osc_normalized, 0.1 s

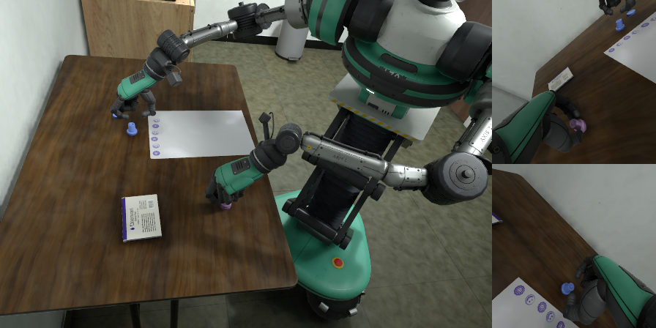R 471 -509 58, -1 0 -100, 83 -56 -1, 18, tips 17 24 106, 17 70 108, 6 44 75, -10 40 66, -21 39 60. L 500 -173 29, -1 0 -100, -75 66 0, 25, tips 14 -27 124, 24 -66 125, 6 -67 125, -10 -41 59, -22 -41 52. Camera 965 86 655, -65 -32 -69, -57 81 16

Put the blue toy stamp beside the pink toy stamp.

[0.004, -0.025, -0.066, 0.000, 0.000, 0.000, 0.62, 0.000, 0.000, 0.000, 0.000, 0.000, 0.000, 0.000, 0.000, 0.000, 0.000, 0.000, 0.000, 0.000, 0.000, 0.000, -0.001, 0.000, 0.057, 0.000, 0.000, 0.000, 0.23, 0.000, 0.000, 0.000, 0.000, 0.000, 0.000, 0.000, 0.000, 0.000, 0.000, 0.000, 0.000, 0.001, 0.002, 0.017]
